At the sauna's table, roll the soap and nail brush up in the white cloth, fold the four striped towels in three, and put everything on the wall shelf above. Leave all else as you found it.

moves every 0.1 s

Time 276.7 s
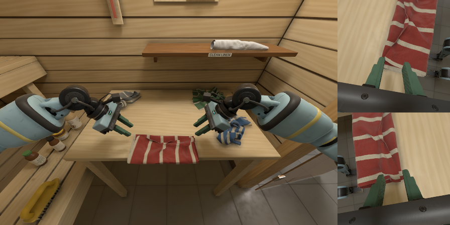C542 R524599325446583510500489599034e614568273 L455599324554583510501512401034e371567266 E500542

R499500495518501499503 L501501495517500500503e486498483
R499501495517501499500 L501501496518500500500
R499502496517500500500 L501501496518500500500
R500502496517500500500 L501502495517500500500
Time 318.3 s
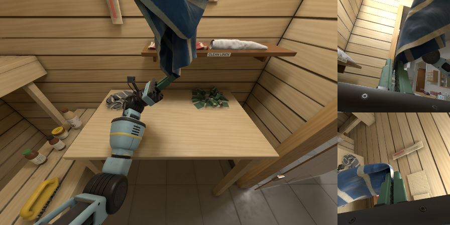C542 R504455325433530568500408540003e572510286 L501547344579438500500500400002e449605272 E500542

hold
hold
hold
hold
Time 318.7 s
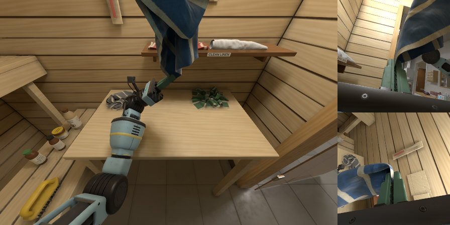C542 R504455325433530568500408540003e572510286 L501547344579438500500500400002e449605272 E500542

hold
hold
hold
hold
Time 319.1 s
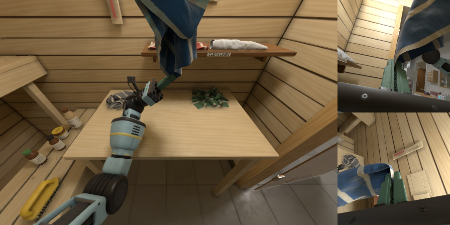C542 R504455325433530568500408540003e572510286 L501547344579438500500500400002e449605272 E500542

hold
hold
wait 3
R503501500499500500500 L498497499497502501500
R507503500498499501500 L496493499494504502500
